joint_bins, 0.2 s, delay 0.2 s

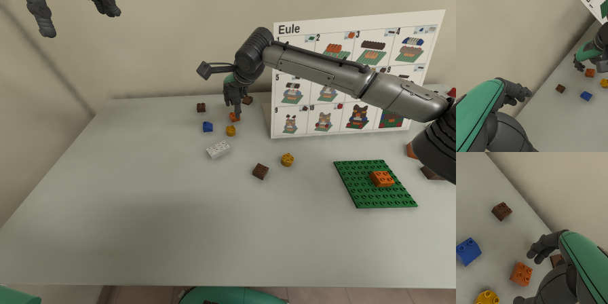R joints 104 8 -84 69 63 -63 37, 663 98 63, 0 -1 -100, 88 47 0, 57, tips 15 11 125, 24 83 126, 7 83 125, -10 40 66, -21 39 60. L joints 122 70 -58 106 91 -99 27, 498 299 333, 0 -1 -100, -99 17 0, 96, tips 15 12 123, 21 -106 124, 4 -106 125, -13 -107 122, -28 -104 102. Torso joints 117. Base. Head 11 33. Camera 218 17 380, 62 16 -76, 18 -98 -6

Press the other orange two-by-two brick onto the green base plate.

127 126 128 123 128 129 125 151 128 128 128 128 128 128 128 128 128 128 128 128 128 128 128 128 128 128 128 128 128 128 255 128 128 128 128 128 128 128 128 128 128 128 128 128 128 128 128 128 128 128 128 128
